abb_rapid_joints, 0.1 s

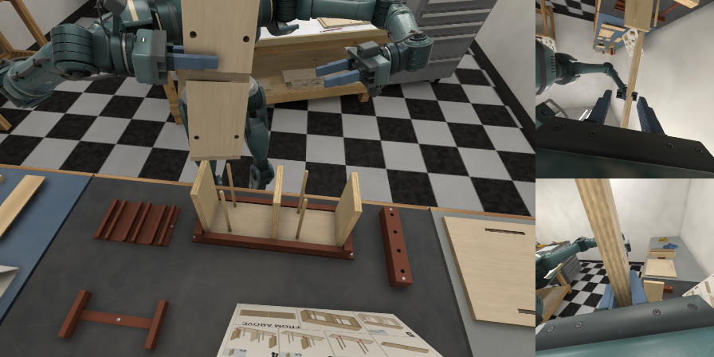R joints 80 59 -54 107 139 -49 -46, 451 -102 543, 16 97 -17, 99 -14 9, 18. L joints 92 59 -86 90 -11 69 -89, 463 142 461, -15 -98 -15, 97 -17 14, 45. Torso joints 481. Base. Camera 918 -180 803, -56 23 -80, 37 93 1
T_ROB_R: MoveAbsJ [80.3,59.0,-54.3,107.3,139.1,-49.1,-45.6], vmax, fine, tool0;
T_ROB_R: g_MoveTo 17.9;
T_ROB_L: MoveAbsJ [91.6,58.7,-85.7,89.9,-10.7,68.7,-88.7], vmax, fine, tool0;
T_ROB_L: g_MoveTo 44.9;
Set_torso [480.9];
Set_base [0.0,0.0,0.0];

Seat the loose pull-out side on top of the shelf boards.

T_ROB_R: MoveAbsJ [78.2,50.5,-55.1,104.5,141.9,-45.3,-48.1], vmax, fine, tool0;
T_ROB_R: g_MoveTo 0.4;
T_ROB_L: MoveAbsJ [90.4,61.0,-85.2,95.8,-6.6,59.5,-85.2], vmax, fine, tool0;
Set_base [0.0,0.1,0.0];
